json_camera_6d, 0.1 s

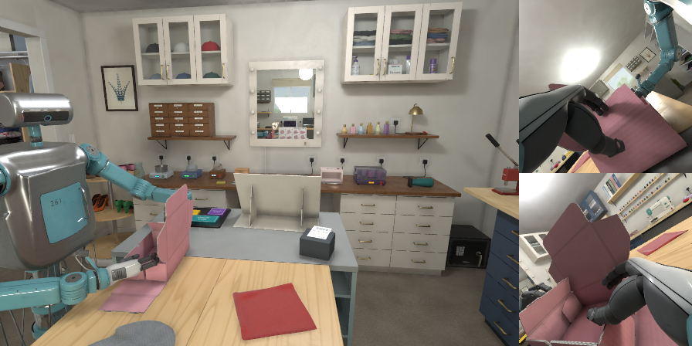R -397 291 1014, 19 -8 98, 98 -9 -19, 53, tips 18 14 125, 21 81 126, 5 83 126. L -371 221 1213, 1 80 -60, 0 60 80, 63, tips 15 -8 124, 21 -84 125, 4 -86 125. Base. Camera 585, -1 -97 -22
{"right": {"position": [-0.397, 0.291, 1.014], "rotation": [-0.105, -0.993, -0.060, 0.977, -0.092, -0.194], "gripper": 0.053, "thumb": [0.018, 0.014, 0.125], "index": [0.021, 0.081, 0.126], "middle": [0.005, 0.083, 0.126]}, "left": {"position": [-0.371, 0.221, 1.213], "rotation": [-1.000, 0.008, -0.005, 0.001, 0.598, 0.802], "gripper": 0.063, "thumb": [0.015, -0.008, 0.124], "index": [0.021, -0.084, 0.125], "middle": [0.004, -0.086, 0.125]}, "base": [0.000, 0.000, 0.000]}

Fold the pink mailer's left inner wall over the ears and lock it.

{"right": {"position": [-0.397, 0.296, 1.015], "rotation": [-0.100, -0.993, -0.064, 0.977, -0.086, -0.194], "gripper": 0.054, "thumb": [0.015, 0.012, 0.125], "index": [0.021, 0.081, 0.125], "middle": [0.004, 0.082, 0.126]}, "left": {"position": [-0.372, 0.231, 1.202], "rotation": [-1.000, 0.010, -0.005, 0.001, 0.500, 0.866], "gripper": 0.067, "thumb": [0.015, -0.006, 0.124], "index": [0.021, -0.089, 0.125], "middle": [0.004, -0.088, 0.125]}, "base": [0.000, 0.000, 0.000]}
